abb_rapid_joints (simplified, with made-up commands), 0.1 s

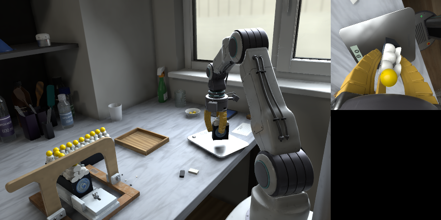R joints 40 32 93 56 -114, 397 -286 77, -1 0 -100, -96 28 1, 30. Torso joints 475. Camera -74 561 541, 62 -70 -36, -77 -64 -6
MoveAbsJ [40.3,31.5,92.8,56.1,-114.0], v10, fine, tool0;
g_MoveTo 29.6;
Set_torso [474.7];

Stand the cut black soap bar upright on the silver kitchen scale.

MoveAbsJ [40.4,31.7,93.1,55.6,-114.0], v20, fine, tool0;
g_MoveTo 25.5;
